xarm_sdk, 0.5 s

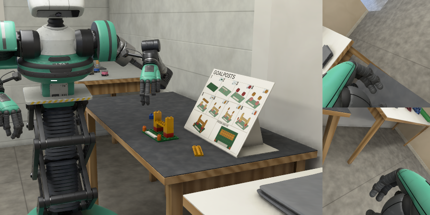R 471 -215 127, -1 -1 -100, 87 50 -1, 22, tips 15 28 124, 24 65 125, 6 65 125, -10 40 66, -21 39 59. L 430 265 188, -1 0 -100, -92 40 1, 23, tips 15 -28 124, 24 -66 125, 6 -66 125, -10 -40 66, -22 -39 59. Base. Camera 1790 -234 499, -90 37 -23, 38 92 0
right.set_servo_cartesian([470.5, -215.1, 127.0, -179.3, 0.5, 119.7])
right.set_gripper_position(198)
right.move_thumb(15.3, 28.0, 123.9)
right.move_index(23.8, 65.4, 125.3)
right.move_middle(6.3, 65.5, 125.0)
right.move_ring(-10.0, 40.0, 65.7)
right.move_little(-21.3, 39.5, 59.2)
left.set_servo_cartesian([429.7, 265.1, 188.0, 179.6, -0.1, -113.7])
left.set_gripper_position(204)
left.move_thumb(15.0, -27.8, 124.3)
left.move_index(24.1, -65.7, 125.4)
left.move_middle(6.2, -66.0, 124.9)
left.move_ring(-10.0, -40.1, 65.8)
left.move_little(-21.7, -39.2, 59.4)
base.move(0.0, 0.0, 0.0)

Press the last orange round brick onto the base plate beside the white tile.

right.set_servo_cartesian([470.6, -215.2, 126.9, -179.3, 0.5, 119.7])
right.set_gripper_position(199)
right.move_thumb(15.4, 27.9, 124.0)
right.move_ring(-10.1, 40.2, 65.5)
right.move_little(-21.1, 39.7, 58.7)
left.set_servo_cartesian([400.4, 305.1, 132.3, 179.7, -0.1, -113.8])
left.set_gripper_position(62)
left.move_thumb(15.1, -35.9, 124.3)
left.move_index(24.1, -55.4, 125.5)
left.move_middle(6.1, -58.6, 124.9)
left.move_ring(-10.1, -40.0, 65.5)
left.move_little(-21.5, -39.2, 59.5)
